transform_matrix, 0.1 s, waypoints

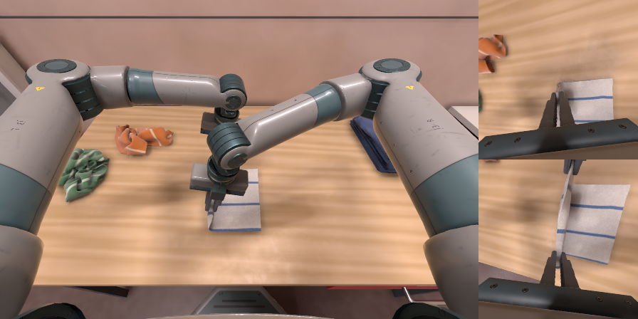R 388 81 920, 0 24 -97, -1 -97 -24, 10. L 585 80 919, 5 23 -97, 0 -97 -23, 7. Base. Head 0 50. Camera 133 1 1438, 64 0 -77, 0 -100 0
right matrix: 1.000 -0.012 -0.001 0.388 -0.011 -0.971 0.239 0.081 -0.004 -0.238 -0.971 0.920; gripper: 0.010
left matrix: 0.999 0.005 0.048 0.585 -0.006 -0.972 0.233 0.080 0.048 -0.233 -0.971 0.919; gripper: 0.007
base: 0.000 0.000 0.000
head: -0.001 0.874

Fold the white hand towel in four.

right matrix: 1.000 -0.012 -0.002 0.388 -0.011 -0.941 0.339 0.056 -0.006 -0.339 -0.941 0.916; gripper: 0.006
left matrix: 0.998 0.015 0.053 0.585 -0.003 -0.943 0.334 0.056 0.055 -0.334 -0.941 0.916
base: 0.000 -0.001 0.000
head: 0.002 0.874
